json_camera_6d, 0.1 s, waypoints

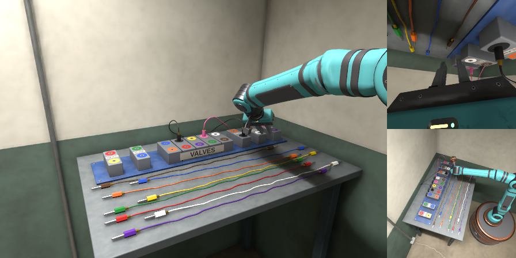R 304 6 1079, 49 52 69, -83 4 56, 24. Base. Camera 452, 0 -95 -32
{"arm": {"position": [0.304, 0.006, 1.079], "rotation": [-0.263, 0.851, -0.456, -0.829, 0.043, 0.558], "gripper": 0.024}, "base": [0.000, 0.000, 0.000]}

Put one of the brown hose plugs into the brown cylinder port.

{"arm": {"position": [0.328, 0.036, 1.108], "rotation": [-0.519, 0.833, -0.192, -0.642, -0.232, 0.731], "gripper": 0.024}, "base": [0.000, 0.000, 0.000]}
